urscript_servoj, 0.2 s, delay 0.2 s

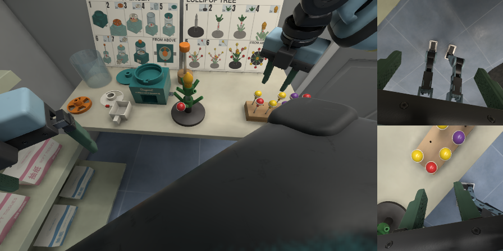R joints 155 88 -107 133 100 -111 121, 319 -416 193, 0 -15 -99, -97 -25 4, 41. L joints 147 33 -98 122 -62 85 -94, 363 104 221, 0 0 -100, 0 -100 0, 110. Torso joints 419. Base. Camera 168 -39 455, 48 -31 -82, -54 -84 0
servoj([2.6986, 1.5272, -1.8693, 2.3289, 1.7511, -1.9401, 2.1107]) # right
rq_move(160) # right
servoj([2.5653, 0.5768, -1.7079, 2.1269, -1.0892, 1.4789, -1.6450]) # left
rq_move(0) # left
set_torso([0.419])
set_base([0.000, 0.000, 0.0000])

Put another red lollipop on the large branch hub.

servoj([2.4185, 1.6795, -1.5813, 2.1718, 1.7661, -2.0317, 1.9253]) # right
rq_move(159) # right
set_base([0.000, 0.000, -0.0001])
